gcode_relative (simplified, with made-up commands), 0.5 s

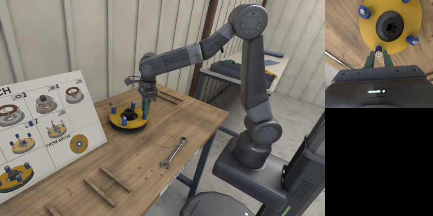R 524 212 87, 0 0 -100, 86 -51 0, 25. Base. Camera 71 816 536, 45 -75 -49, -81 -57 13

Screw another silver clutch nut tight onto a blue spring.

G91 G1 X0.4 Y0.6 Z0.7 A0.1 B-0.3 C62.0 S25.1
